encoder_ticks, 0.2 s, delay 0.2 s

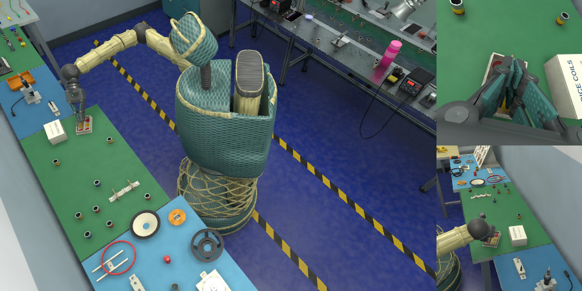R joints 90 44 93 103 127 62 -55, 701 -4 858, -19 70 -69, 96 27 1, 2. Torso joints 442. Camera -46 938 1987, 3 -58 -81, -100 -5 1
3075,2550,3104,3224,3493,2756,1423,2,442

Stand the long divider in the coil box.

3086,2543,3087,3229,3466,2759,1440,0,442
